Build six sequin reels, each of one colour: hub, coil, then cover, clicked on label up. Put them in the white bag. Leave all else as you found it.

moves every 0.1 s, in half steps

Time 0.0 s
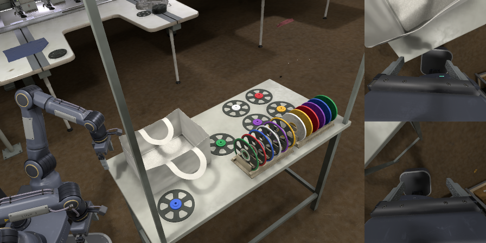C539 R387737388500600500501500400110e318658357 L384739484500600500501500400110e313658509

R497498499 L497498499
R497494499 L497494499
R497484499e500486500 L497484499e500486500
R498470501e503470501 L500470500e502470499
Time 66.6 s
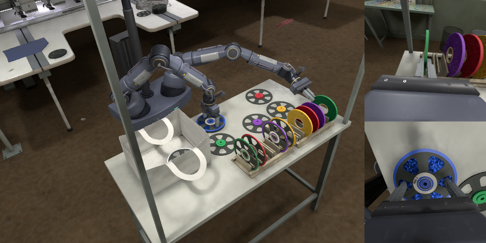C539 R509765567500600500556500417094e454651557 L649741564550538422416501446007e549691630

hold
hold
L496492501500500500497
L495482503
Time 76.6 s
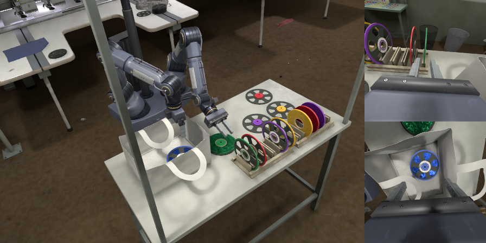C539 R469713497500600500541500409103e405631536 L528734503550537422415500447026e491644588

hold
hold
hold
hold
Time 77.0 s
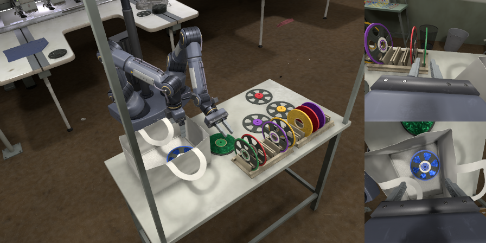C539 R469713497500600500541500409103e405631536 L528734503550537422415500447026e491644588

hold
hold
hold
L507504493
L514508481
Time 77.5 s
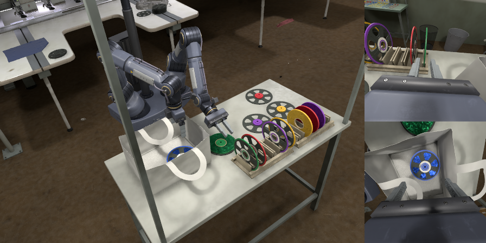C539 R469713497500600500541500409103e405631536 L528734503550537422415500447026e492645588

L522516468
L524518464
L522518468
L514512478500500500474
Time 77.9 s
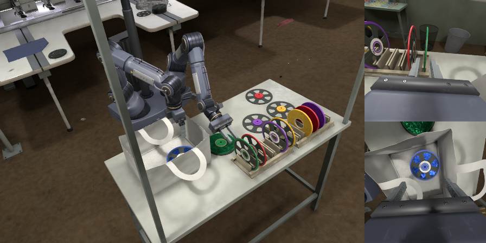C539 R469713497500600500541500409103e405631536 L533738496550537422416500447026e494650583

L507504488
L503498498
hold
hold
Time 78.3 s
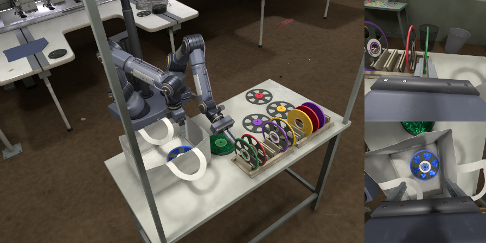C539 R469713497500600500541500409103e405631536 L534739494550538422415500447003e494651582

hold
L498496501
L499492503
L496482505
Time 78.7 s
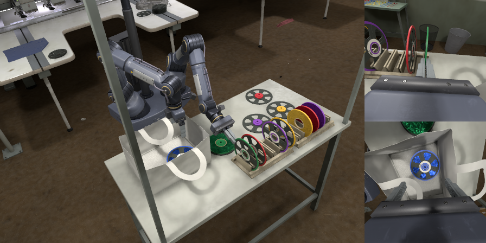C539 R469713497500600500541500409103e405631536 L534738494550538422415500447002e494651583

L491466516
L484448526
L471440546499500503500
L459442564499500506500
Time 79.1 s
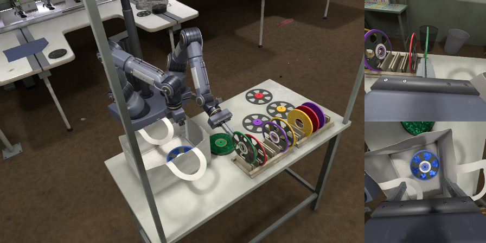C539 R469713497500600500541500409103e405631536 L532731497550538422415500447002e491643589

L448454581496500512500
L442470590492500520500
L441488591490498528500
L442500590490498536500
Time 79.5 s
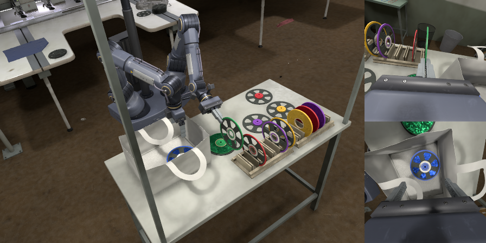C539 R469713497500600500541500409103e405631536 L520723516545541420417487447002e491632605

L454508575490498538500
L470514556488498539500
L489522537489500541500
L501528523489500541500
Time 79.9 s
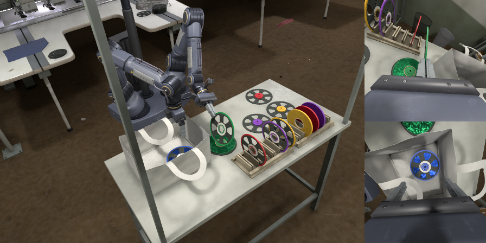C539 R469713497500600500541500409103e405631536 L513726529533546417425460448002e499631616

L508528516488498539500
L507528514488498539500
L508528516490500538500
L508528516488500539500
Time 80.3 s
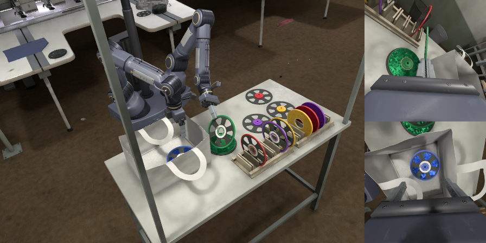C539 R469713497500600500541500409103e405631536 L515732532521547414440437451002e511636620

L508526516488498539500
L507526514488498539500
L507524514490500538500
L507526514490500538500
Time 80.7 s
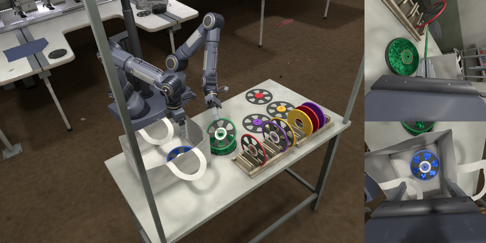C539 R469713497500600500541500409103e405631536 L517737534509544411461419456002e524645627

L508526516488498539500
L507524514487498538500
L509522513489498537500
L506518513491500533500e539554536
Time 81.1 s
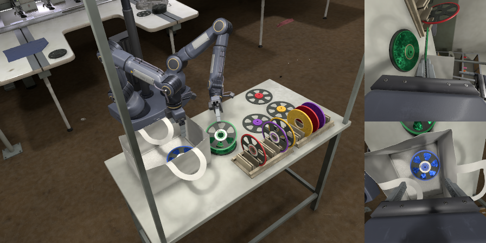C539 R469713497500600500541500409103e405631536 L519743537498538408486408463002e536658635

L504514509494500523500
L502508506496500515500
L499504503
hold
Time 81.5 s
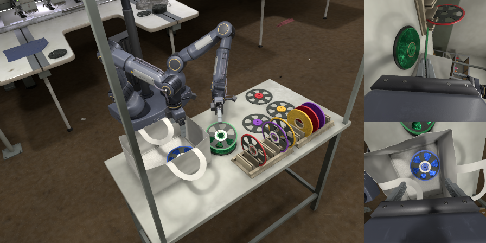C539 R469713497500600500541500409103e405631536 L520745539494534406498406466002e540664639

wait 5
L497498499
hold
hold
hold
L496506501
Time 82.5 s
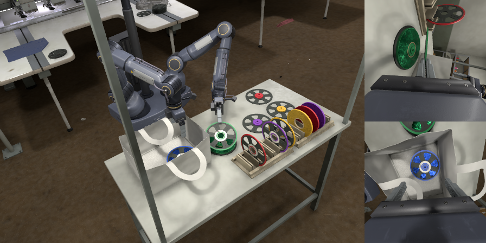C539 R469713497500600500541500409103e405631536 L520745538494535406498406466002e540663639

L496514501
L497520499
L497522499
L496520501
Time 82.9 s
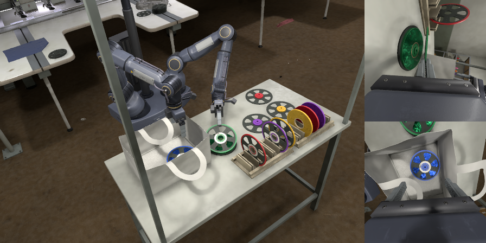C539 R469713497500600500541500409103e405631536 L519750538494534406498406466002e542667637

L496512501500500500540
L498506501500500500540
L498504501500500500540
L498502501500500500540
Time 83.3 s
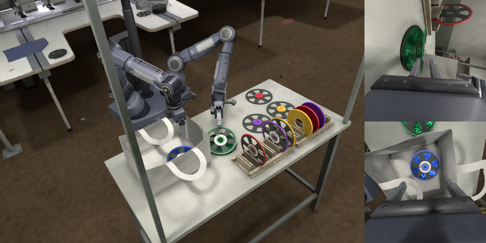C539 R469713497500600500541500409103e405631536 L519752538494535406498406466031e543669636

L498498501500500500540
L498498501500500500540
L498498501500500500540
L498498501500500500540
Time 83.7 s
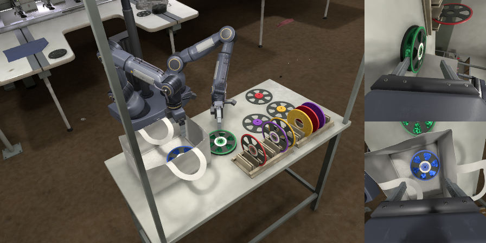C539 R469713497500600500541500409103e405631536 L519751538494535406498406465088e543669636

L498498501499500498529
hold
hold
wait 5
L499498506
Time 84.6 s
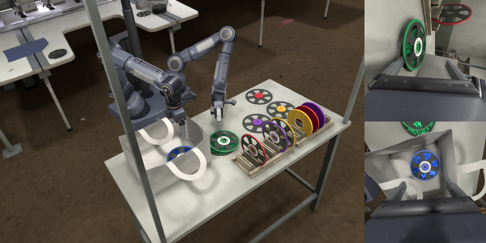C539 R469713497500600500541500409103e405631536 L519751538494534406497406466110e543669636

L499496513
L500490522
L502476528
L507462532502500496460
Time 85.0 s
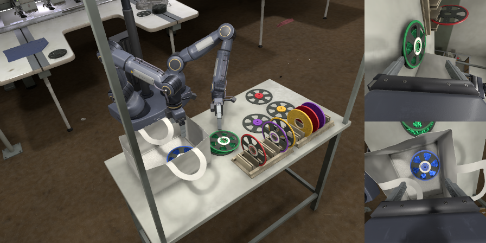C539 R469713497500600500541500409103e405631536 L520748543494534406497406466110e542667640

L518454534504502488460
L531454535507502478460
L543464531510502472500
L552470530511504466460
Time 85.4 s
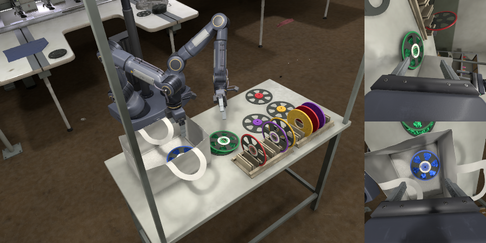C539 R469713497500600500541500409103e405631536 L527740549499540408481410461074e534654648

L558476528513504462460
L558478528513502462460
L559476530513502462473
L557476531513504462500
